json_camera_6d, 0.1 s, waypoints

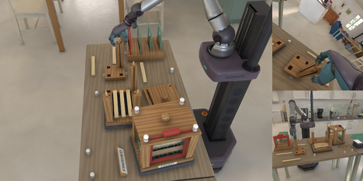R -103 -288 1504, 0 70 72, -100 7 -7, 49, tips 15 15 125, 24 78 126, 7 79 126, -10 40 66, -21 39 60. Base. Camera 1915, 0 -70 -72
{"arm": {"position": [-0.103, -0.288, 1.504], "rotation": [0.095, 0.713, -0.694, -0.995, 0.068, -0.067], "gripper": 0.049, "thumb": [0.015, 0.015, 0.125], "index": [0.024, 0.078, 0.126], "middle": [0.007, 0.079, 0.126], "ring": [-0.010, 0.040, 0.066], "little": [-0.021, 0.039, 0.060]}, "base": [0.000, 0.000, 0.000]}

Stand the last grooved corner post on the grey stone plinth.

{"arm": {"position": [-0.103, -0.288, 1.503], "rotation": [0.104, 0.712, -0.694, -0.995, 0.074, -0.073], "gripper": 0.041, "thumb": [0.015, 0.021, 0.125], "index": [0.024, 0.072, 0.126], "middle": [0.007, 0.073, 0.126], "ring": [-0.010, 0.040, 0.066], "little": [-0.021, 0.039, 0.060]}, "base": [-0.001, -0.001, 0.000]}
